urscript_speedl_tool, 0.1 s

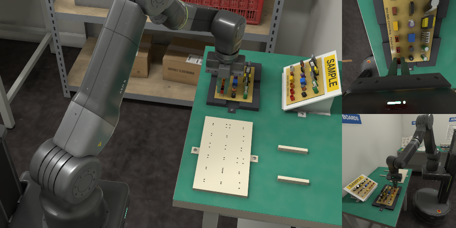R 169 929 1080, 0 100 0, 98 0 -17, 9. Base. Camera 960, 1 69 72, 100 -1 0

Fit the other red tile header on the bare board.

speedl(in_tool([-0.001, 0.002, 0.025, 0.00, 0.00, 0.00]), a=5)
rq_move(240)
set_base([0.000, 0.000, 0.00])
